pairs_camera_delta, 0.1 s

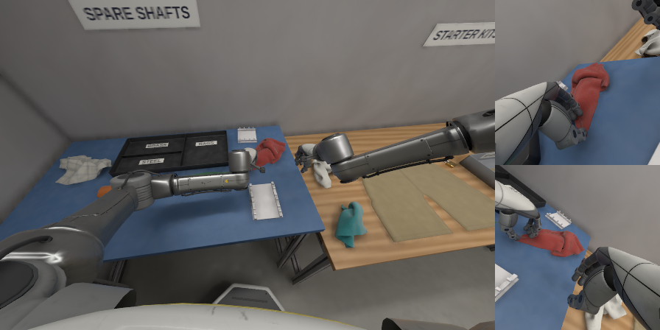R 231 6 712, 0 66 75, -12 -74 66, 26, tips 15 30 134, 25 72 135, 7 72 135, -12 72 132. L 22 5 813, 4 52 85, -25 83 -50, 23, tips 16 -33 133, 24 -72 134, 7 -73 135, -11 -71 131. Base. Head 5 48. Camera 628, 0 -67 -75

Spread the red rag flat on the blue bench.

R: position x=+0 y=+0 z=+0 grip=-1 thumb thumb_x=+0 thumb_y=+0 thumb_z=+0 index index_x=+0 index_y=+0 index_z=+0 middle middle_x=+0 middle_y=+0 middle_z=+0 ring ring_x=+0 ring_y=+0 ring_z=+0 | L: position x=+1 y=+1 z=+3 rotation rx=-4.8 ry=-0.1 rz=+1.9 grip=+1 thumb thumb_x=-1 thumb_y=+2 thumb_z=+1 index index_x=+0 index_y=+0 index_z=+0 middle middle_x=+0 middle_y=+1 middle_z=+0 ring ring_x=+0 ring_y=+3 ring_z=+0 | base forward=+0 left=+0 turn_left=+0.0
